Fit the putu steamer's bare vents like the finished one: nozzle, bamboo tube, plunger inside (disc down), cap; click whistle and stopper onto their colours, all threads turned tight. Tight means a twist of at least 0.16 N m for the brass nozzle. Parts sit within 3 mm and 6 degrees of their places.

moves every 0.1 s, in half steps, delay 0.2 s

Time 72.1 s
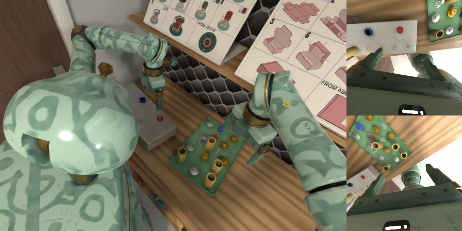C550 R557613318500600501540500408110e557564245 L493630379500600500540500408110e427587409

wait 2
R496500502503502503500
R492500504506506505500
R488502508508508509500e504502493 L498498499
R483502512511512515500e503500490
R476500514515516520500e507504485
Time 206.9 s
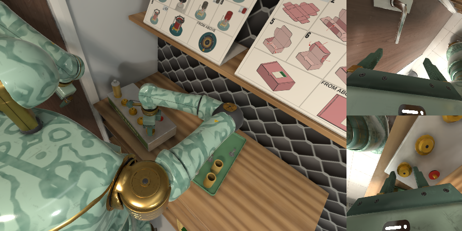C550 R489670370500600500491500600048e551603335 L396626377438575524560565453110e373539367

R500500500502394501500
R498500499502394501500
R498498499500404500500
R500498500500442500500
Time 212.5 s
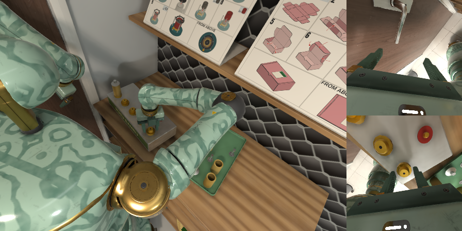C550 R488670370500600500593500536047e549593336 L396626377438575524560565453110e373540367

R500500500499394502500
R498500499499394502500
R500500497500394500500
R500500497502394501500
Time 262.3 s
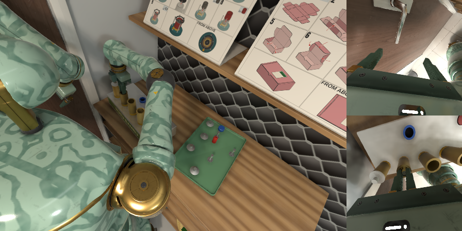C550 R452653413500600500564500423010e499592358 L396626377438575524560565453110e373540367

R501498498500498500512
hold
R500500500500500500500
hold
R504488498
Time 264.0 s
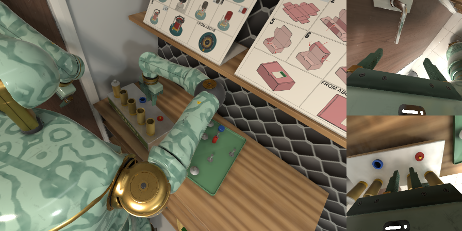C550 R490657399500600501568501427028e538591345 L396626377438575524560565453110e373540367

R596536468498494499500
R596532468
R599526471500496500500
R601520475500496500500
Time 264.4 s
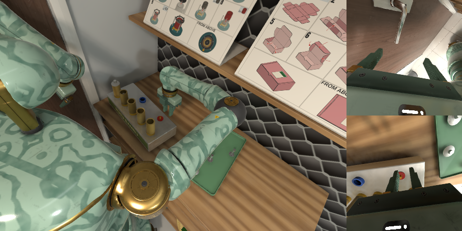C550 R511665392500600501571500430028e552597333 L396626377438575524560565453110e373540367

R603514476500496500500
R606508476498496499500
R604504477498496499500
R605504480500496500500
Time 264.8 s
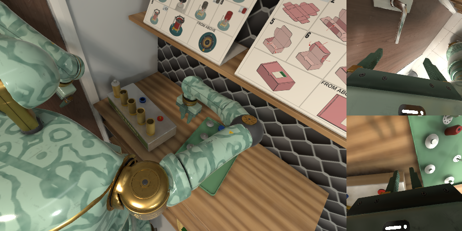C550 R536670385499600501573501432028e563602318 L396626377438575524560565453110e373540367

R605504480
R599502481
R592502483
R574500486
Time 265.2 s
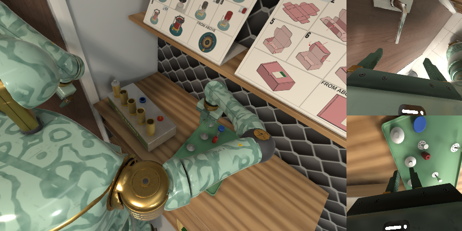C550 R556671381499600501575501434028e567604311 L396626377438575524560565453110e373540367

R547500490
R525500495
hold
hold
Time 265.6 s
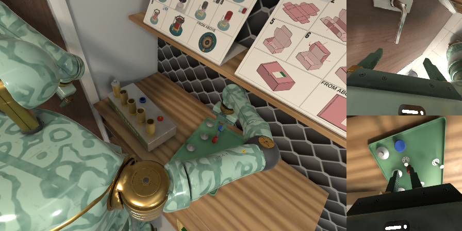C550 R572672378499600500575501434028e568605307 L396626377438575524560565453110e373540367

hold
R498498499500498500500
hold
hold
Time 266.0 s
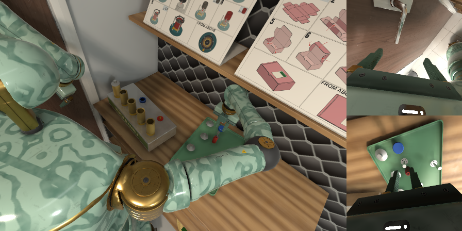C550 R573672378500600500575501434028e568605307 L396626377438575524560565453110e373540367

R500500500
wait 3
R500514500
R502532501
R502538501
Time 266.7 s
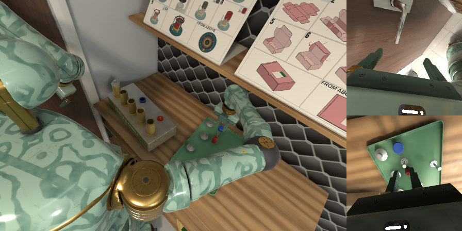C550 R573672378500600500575501434028e568605307 L396626377438575524560565453110e373540367

R500536500
R498526499
R498518499
hold
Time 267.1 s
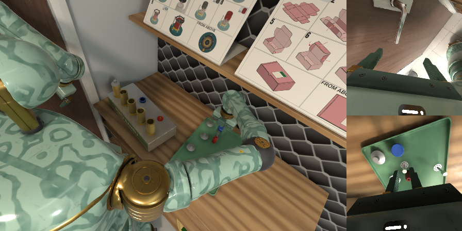C550 R573681379499600500575501434028e567609308 L396626377438575524560565453110e373540367

hold
hold
R500498500500500500472
hold
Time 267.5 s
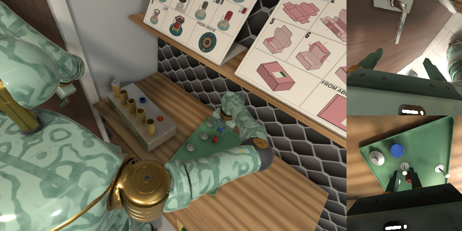C550 R573682379500600500575501434028e567609308 L396626377438575524560565453110e373540367

R498500499
hold
R498486499
R497464500
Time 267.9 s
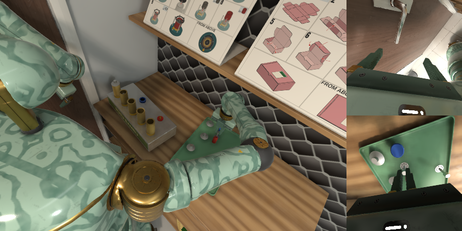C550 R573682379499600500575501434010e567609308 L396626377438575524560565453110e373540367

R476448507
R442446517500502500500
R415458521e492472522
R399476515
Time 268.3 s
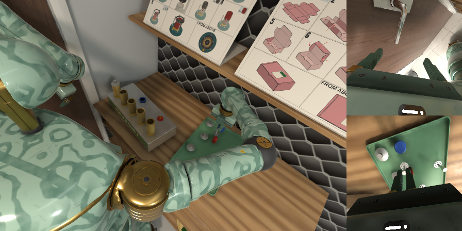C550 R570674380500600501575501434010e568607308 L396626377438575524560565453110e373540367

R393488500
R392490483500502500500
R395482473
R396476469
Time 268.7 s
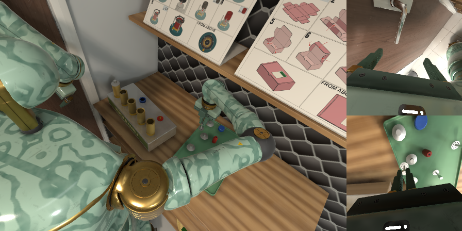C550 R545669381501600501574500433010e566602312 L396626377438575524560565453110e373539367

R399468471499502502500
R401460478
R404452491
R405446505499502502500
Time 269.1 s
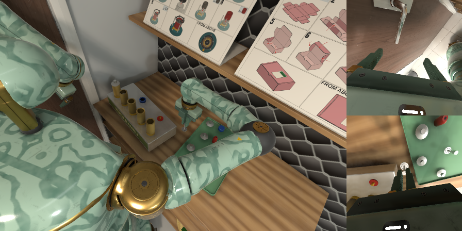C550 R523662375500600501574500432010e564597316 L396626377438575524560565453110e373539367

R408442517
R410442527
R414442535
R416442539502502501500
